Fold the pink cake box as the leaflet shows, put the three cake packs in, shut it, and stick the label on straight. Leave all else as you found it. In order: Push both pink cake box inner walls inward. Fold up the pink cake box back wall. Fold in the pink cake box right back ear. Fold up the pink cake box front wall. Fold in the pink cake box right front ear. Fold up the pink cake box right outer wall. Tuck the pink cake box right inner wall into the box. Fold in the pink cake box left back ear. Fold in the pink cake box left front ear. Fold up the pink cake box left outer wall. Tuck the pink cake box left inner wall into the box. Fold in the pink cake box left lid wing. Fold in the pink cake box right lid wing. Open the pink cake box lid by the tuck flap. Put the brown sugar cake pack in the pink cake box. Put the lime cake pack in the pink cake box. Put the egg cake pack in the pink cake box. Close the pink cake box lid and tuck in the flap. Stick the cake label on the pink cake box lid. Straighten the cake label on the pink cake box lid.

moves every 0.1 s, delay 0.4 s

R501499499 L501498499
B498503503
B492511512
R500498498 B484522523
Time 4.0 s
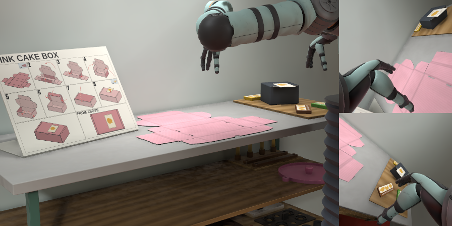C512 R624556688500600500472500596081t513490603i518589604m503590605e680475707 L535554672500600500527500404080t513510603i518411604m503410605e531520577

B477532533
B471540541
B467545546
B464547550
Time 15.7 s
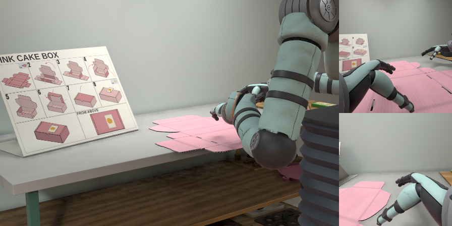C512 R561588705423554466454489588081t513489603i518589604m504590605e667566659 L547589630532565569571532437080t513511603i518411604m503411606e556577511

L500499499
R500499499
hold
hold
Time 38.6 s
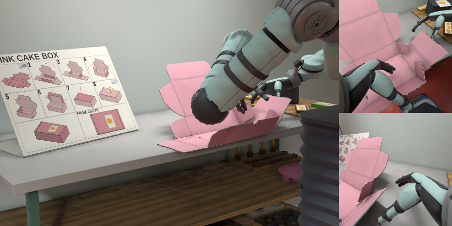C512 R580585690448567447429502571081t513489603i518589604m503590606e682519685 L564577635559580493555454430080t512510603i518411604m504411606e525563559

L499520501
L500513500
R500499499 L501508498m499497500
Lm498494500
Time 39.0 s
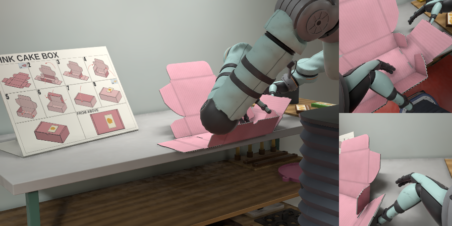C512 R577587691442558444439514578081t513489603i518589604m503590606e679521685 L566588634560579491553451431080t512510603i518411604m504411606e531569555

Lm497492500
L503505499m497491500
Lm496490500
L503505498m496488500
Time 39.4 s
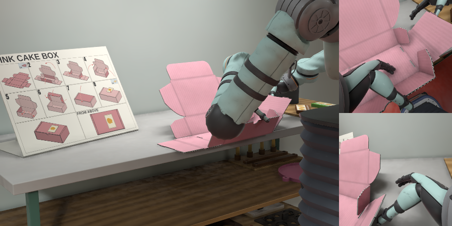C512 R577586690441558444439514578081t513489603i518589604m503590606e678521685 L565593635559580492554453430080t512510603i518411604m507416605e533571553

R500498499 Lm495487500
R500497499 Lm495486500
Lm494486499
Lm494485499
Lm493484498
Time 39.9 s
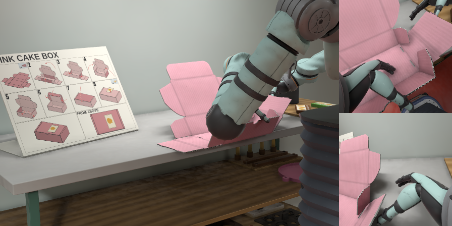C512 R577587691441558444439514578081t513489603i518589604m503590606e678521685 L565593635559581493555454430080t512510603i518411604m506416605e533571553

Lm493483498
Lm492482497
Re502505499 Lm492481497
Re504509498
Re506511497 Lm492480496
Re507515496 Lm492480496
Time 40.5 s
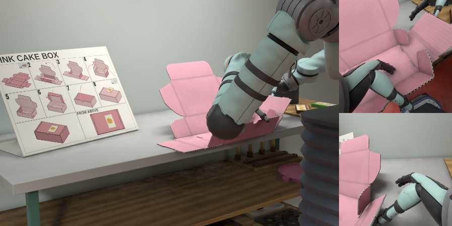C512 R577586690441558444439514578081t513489603i518589604m503590606e678521685 L565592635559581493555454430080t512510603i518411604m505415606e533571553

Re509521493 Lm492479495
R499499499e510527490 Lm491478495
Re510532487 Lm491477494
Re508533486
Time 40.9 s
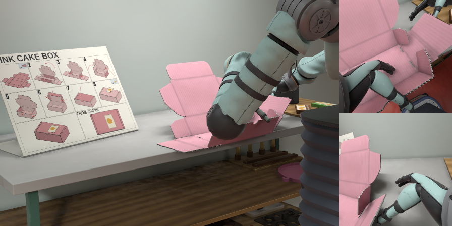C512 R577586690441558444439514578081t513489603i518589604m503590606e680524684 L565592635559581493555454430080t512510603i518411604m504414606e533571553

Re504522490 Lm491477493
Lm491476493
R499499500
hold
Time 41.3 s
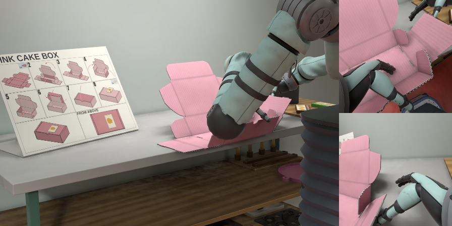C512 R577586690442558444439514578081t513489603i518589604m503590606e684535680 L565592635559581493555454430080t512510603i518411604m504414606e533571553

Lm492475492
R497500499498500499500 L499508499t500496501i500508501m498496499
R493500496495500499500 L499509500t500490501i500514501m500507500
R490500493493501499500 L498509501t500489501i500514501m500510500
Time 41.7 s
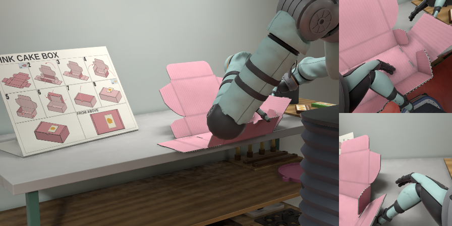C512 R577586690441558444439514578081t513489603i518589604m503590606e685541677 L565592635559581493554454430080t512510603i518411604m503413606e533571553

R490500492492501499500 L500507500t500490501i500505500m499506501
R491500491492500499500 L501506499t500500501i500503500m498506501
R491500491492500498500 L500505500t499494501m498500501
R489500491492500497500 L499506501t500484502i500507500m498502501
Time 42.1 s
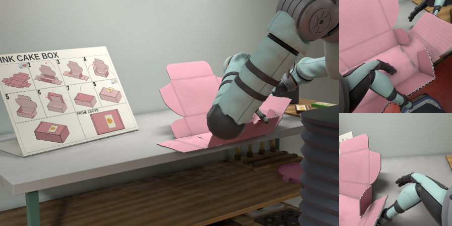C512 R575587689442556441439519577081t513489603i518589604m503590606e684541677 L564593635559581493555454430073t513506604i518422605m505419604e533571553

R486498490492498496500 L499506501t500472502i500511500m499503501
R484498488492496494500 L498506501t500471501i500511499
R483498488492495493500 L498507502
R484498487493495493500 Lt499480501i500502500
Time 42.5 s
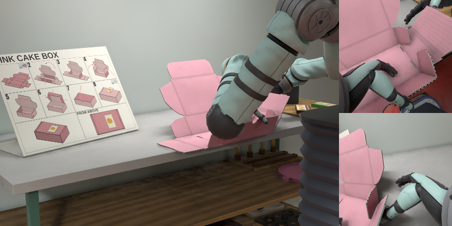C512 R571587685443549434440530574081t513489603i518589604m503590606e680542677 L564594636560580492554453430070t513509603i518426605m505427604e534571554

R486497484494495494500 L500505501t500487498i500505499m498503500
R489496481496495496500 Lt500493499i500505500m499503501
R493495480497496497500 L500503499t500496499i500503500m499501501
R496494480499497498500 Lt499500500i500499501
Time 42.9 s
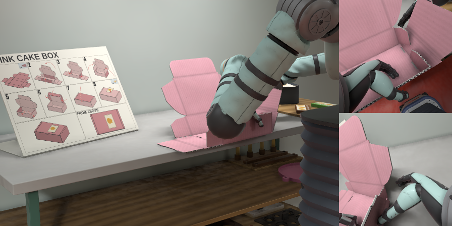C512 R564586680451545425439544566081t512489603i518589604m503590606e671542678 L563595637560580491554452431038t514487605i518438605m505435604e534571555

R498494479501499500500 Lt499502500i500497500m499497501
R499498479504501504500 Lt499502500i500497500
R497503481508503508500 Li500497500
R496507484511504511500 Lt500501500m500495502
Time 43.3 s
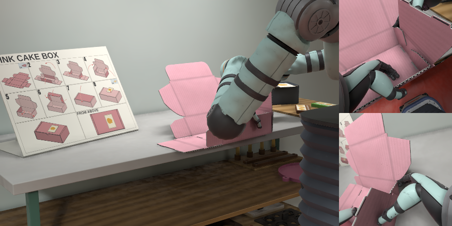C512 R560585672459543419438552559081t512489603i517590604m503590606e664540678 L563595637559580492554453431032t514485604i518441605m504439603e534571554

R498509488512504512500t500502501 Lm500495502
R499508492510502510500i501499500 Li500499500
R499505495506501506500t496503501
Rt494502500i501499500
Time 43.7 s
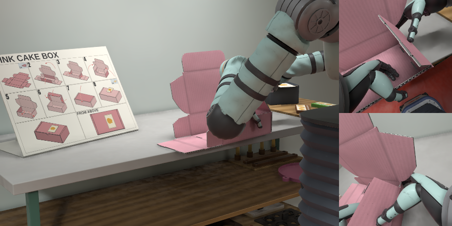C512 R559585665454546424436542564081t514488603i518589604m503590605e666540679 L563596637560580492554452431037t512489604i518438605m504440603e534571554

Rt492503501i500497501
Rt491503501i500495502
Rt490503500i499494502
Rt489503500i499495501
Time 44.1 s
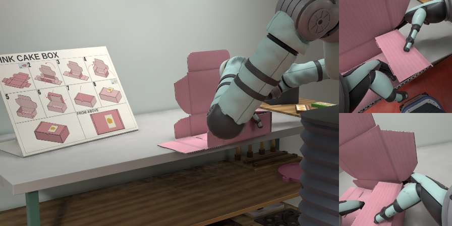C512 R558587663446548431434527570081t519489603i518588604m503590606e670545676 L563596637560580491554452431039t513490604i518437605m504440603e534571554

Rt488503500i499496501
Rt488503500
Rt488503500i500496501
Rt487503500
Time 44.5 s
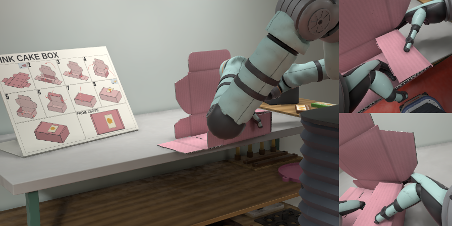C512 R558587663446547430434527570081t517489603i518584605m503590606e670545676 L563596637560580491554452431039t513490604i518437605m504440603e534571554

hold
Rt487503500
hold
Rt487503500i500497501
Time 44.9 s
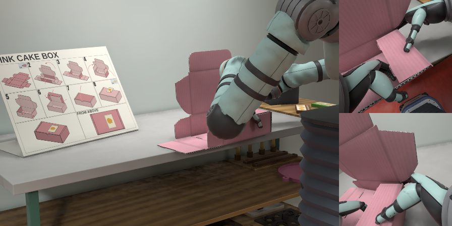C512 R558587663446547431434527570081t516489603i517582606m503590606e670545676 L563596637560580491554452431039t513490604i518437605m504440603e534571554

Rt486504499 L500500499t500500501i500499500m500494502
L500496498t500503501i500495501m500490503
Ri500497500 L499490496t500508501i500487501m500485503
R501502498t486504499 L498478496501501500500t500510500i500484500m500482501
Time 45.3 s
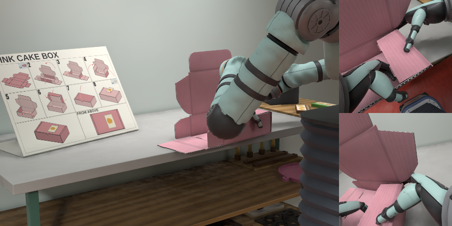C512 R558587663445547431434527570081t515489603i518582606m503590606e670545676 L563596637560580491554452431039t513490604i518437605m504440603e534571554

Rt485505499i500499500 L497470497502504501500t500509499m500487499e490491506
Rt485505499 L498473499505508504500m500492499
L499479500508512506500
Rt484505499 L499484500509513507500t500501500m500499500
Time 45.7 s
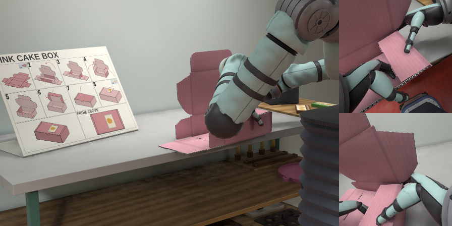C512 R558587663446547431434528570081t514488603i518580606m503590606e670546676 L563593636560580491554452431054t513495605i518429606m504429606e533571554

Rt487506499 L499488501509513507500
Rt489506500 L500490501509514507500
Rt491506500i499499500 L500491501509514507500
Rt492506501i499500500 L499492501508513507500
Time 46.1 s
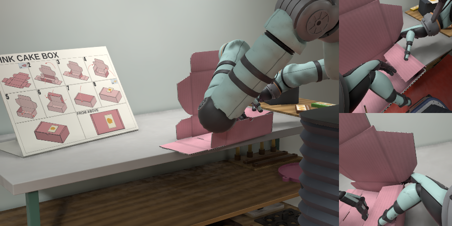C512 R558587663446547430434528570081t510488602i518580606m503590606e670545676 L561583636553584491546462420070t512502604i517420605m504419605e529567555

Rt493506501 L500493501508513507500
Rt494506501 L501493501508514507500e502502499
Rt494506501 L502493502507514507500
Rt495506501i501500500 L502494503507515506500
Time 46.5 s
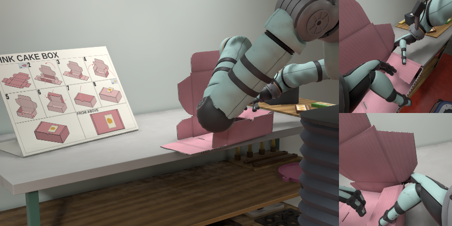C512 R558587663446548431434527570081t509489603i517580606m503590606e670545676 L560579637541591493531479407070t512502604i518420605m504419605e528567555

L502495503507515506500
Rt496506501 L504496503506515506500
L505496503505515506500
L505497504505515506500
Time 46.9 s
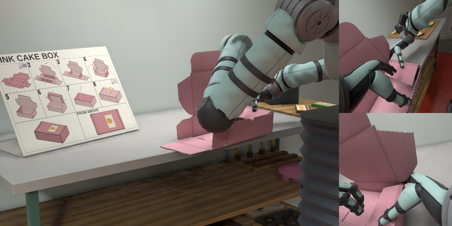C512 R558587663446548431434527570081t509489603i517580606m503590606e670545676 L560576638530595496512493401070t512502604i518420605m504419605e528567554

Rt496505501 L506497505505516507500
L506498505504516507500e501498509
Rt497506501 L507498505503516506500e502498510
Rt497506501 L508498506503516506500
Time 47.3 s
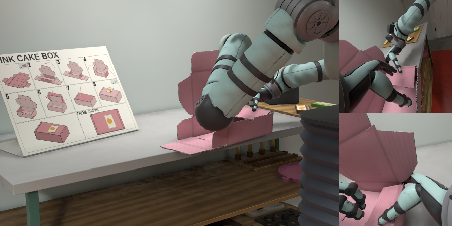C512 R558587663446548431434527570081t511489603i518580606m503590606e670545676 L562575640520598499488502401070t512502604i518420605m504419605e527566555

L508499506503516506500
L508500506502516506500
Rt497506501 L508500507502516506500
L508500506503516506500
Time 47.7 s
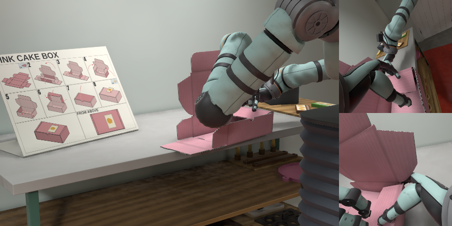C512 R558588663446548431434527570081t511489603i518580606m503590606e670545676 L564575642510599501463505407070t512502604i518420605m504419605e527565559

Ri499500500 L508501506502516506500
Rt497507502 L509504507502515506500
L509508506502514506500e508503511
L507513505502509504500
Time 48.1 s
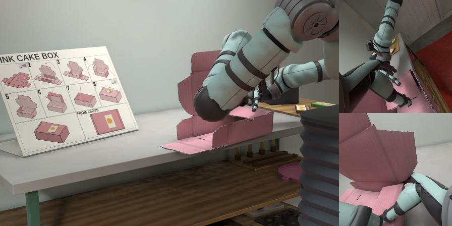C512 R558588663446548431434527570081t512490603i518580606m503590606e670545676 L568575646501600504441504419070t512502604i518420605m504419605e527562565

Rt497507501i500501500 L506517504
L505518503
R501499501500500500500i501501500 L504517502500500500500
R503493507499498499500 L502510501
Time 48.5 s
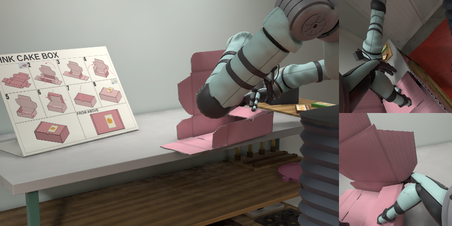C512 R558588663446548431434527570081t513491604i517581606m503590606e670546676 L571579649493599507424500435070t512502604i518420605m504419605e529562570

R507489514499497498500t497504500
R516491519499499499500t499499500i500504499e510484508
R524495521501501500500t502504501i500498500m500496500
R529496519506500500500t502509501i500493500m500491500 Lt500499500
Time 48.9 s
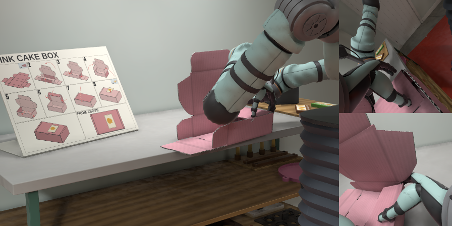C512 R558587663447548430433528569079t512494604i517582606m503590606e670545676 L573586651493599508424500436070t512503604i518420605m504419605e533565569

R530496516510499499500t502512500i500489500m500488500
R527495510514498499500i500491500m500489500
R522495505515496499500t501501499i500494499m500489499
R512496501509497499500t500502500i500498500m500495500
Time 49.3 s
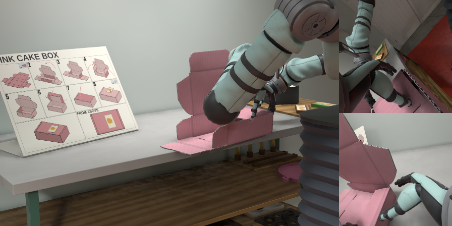C512 R567585672448549430433528569075t511497605i518582606m503588606e675539679 L573587651493599508424499435071t513503604i518420605m504419605e533565569

Ri500498500m500495500
Rt500505500i500499500m500500501 Lt501498500
R500499499500500500500t500511499i500494499m500498499
Rt500503500i500499500m500498500 Lt500495500i500503500m500504500
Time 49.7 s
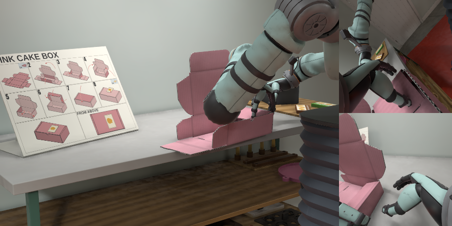C512 R577584677451562439431516571054t513507604i518572606m503576605e685534680 L573587651493599508424499435071t512503604i518420605m504419605e533566569

Rt500498500 L500500499500499499500t500494501m500502500
L500501500500498499500t500482501i500511501m500506500
Rt500496500i500501500 L500502501500497499500t502470498i500519500m500510500
L500503500t502472497m500510499
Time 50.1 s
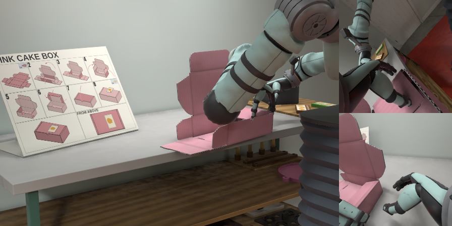C512 R578584677452564440431514571044t513513604i517568605m503572605e686533680 L573587651493599508424499435070t513503604i518420605m504419605e533565569

L500504499499499500500t502473494i499518497m500512499
L500506499499499500500t501491498i499509499m500504500
L500507499i500511498m500509500
L499507499t500501500i500505499m500504500
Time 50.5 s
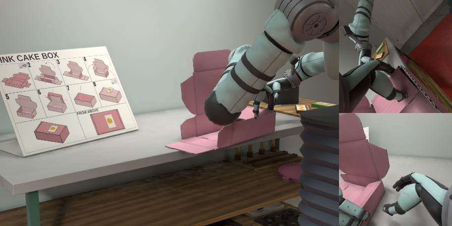C512 R578584677452564440431514571048t513510604i518569606m503570605e686533680 L573588651494600507426500433042t513484605i518431606m504427605e533566569

L499507498i500501500m500500499
L500507498i500497501m500495500
L501506499m500496500
L501505500t500506502i501500500m500502501
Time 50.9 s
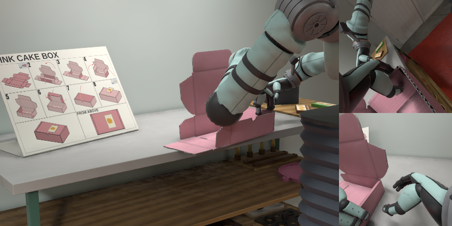C512 R578584677452564440431514571048t513509604i518570606m503570605e686533680 L573590651494600506426500432023t513473602i517438605m504437605e534567569

L501503500
L502502500
L502502500t500501500m500499500
L501502500t501488497i499508498m500502499
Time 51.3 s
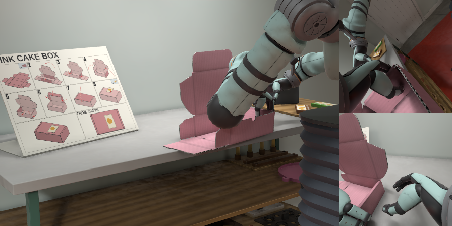C512 R578584677452564440431514571048t513509604i518570606m503570605e686533680 L573593651494600506426499432028t513475603i517435606m504434604e535568568

L501502500t501491498i499506499m500501499
L501502500
Li500505499m500501500
Lt500494499i500505499m500501500
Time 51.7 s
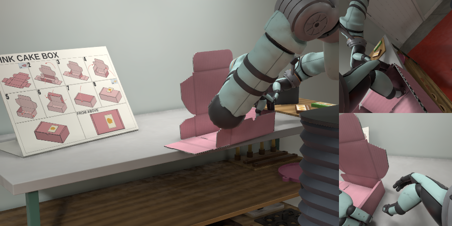C512 R578584677452564440431514571048t513509604i518570606m503570605e686533680 L574594652494600506426499432032t513481604i518436605m504436605e536568568

Lt500493499i500506499m500502500
Lt500492498i500507499m500502500
Lt501491498i500508499m500503500
Lt501491498i500508499m500503500
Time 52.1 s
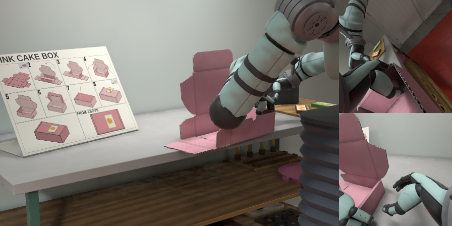C512 R578584677452564440431514571048t513509604i518570606m504570605e686533680 L574595652494600506426499432024t513476603i518440605m504438604e536568568

Lt501490497i500509498
L501498500498500503500t501488496i500510497m500504499
L501498500496500505500t501487496i499511497m500504499
L501497500495499506500t501486495i499511497m500504499e502495512
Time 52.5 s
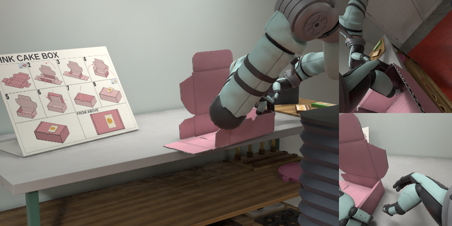C512 R578584677452564440431514571048t513509604i518570606m503570605e686533680 L574595652494600506426499432020t513473603i518442605m504440604e536569568

L501497500495499505500t501484494i499511497m500504499
L501497499497500503500t502483494i500512497m500504499
Lt502481493i500512497m500504499
hold
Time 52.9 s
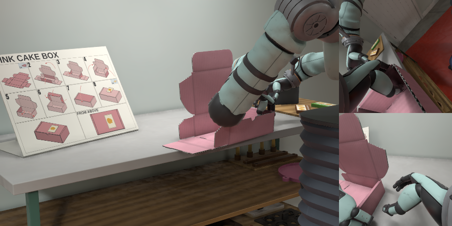C512 R578584677452564440431514571048t513509604i518570606m503570605e686533680 L574595652489599502427493432018t513473604i518443604m504442604e536567570

Lt502480492i499513496m500505498
Lt503479492i499514496m500506499
hold
Lt503479491i499515495m500506498
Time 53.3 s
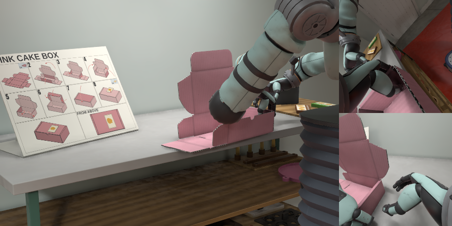C512 R578584677452564440431514571048t513509604i518570606m503570605e686533680 L574595652485599498428488432015t512472603i518445604m504443604e537566573

Lt503479490i499516494m500507497
Lt503481491i499515494m500506498
Lt503480490i500516494m500506498
Lt503479489m500507498
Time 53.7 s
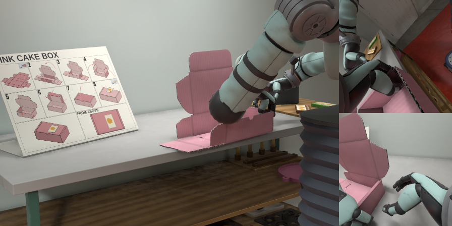C512 R578584677452564440431514571048t513509604i518570606m503570605e686533680 L574595652485599498427488432006t513466602i518448604m504446604e537566573

Lt504477488i500517493m500507498
L500498499t504475487i498518493m500508497
hold
hold
